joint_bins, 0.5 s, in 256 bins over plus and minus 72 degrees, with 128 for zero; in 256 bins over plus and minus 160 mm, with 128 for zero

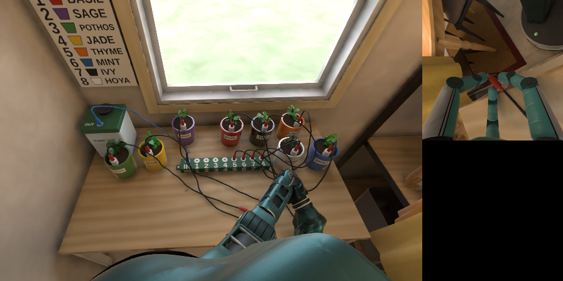R joints 79 32 45 -71 -110 -65, -25 -409 14, -61 8 -79, 75 -25 -61, 24, tips 0 -20 153, 18 10 153, -18 10 152. Torso joints 645. Base. Head -40 52. Camera 88 -47 773, 47 -40 -78, -65 -76 0

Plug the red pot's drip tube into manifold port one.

128 128 129 128 128 128 10 128 133 128 124 126 128 135 123 126 128 128 128 128 128 128
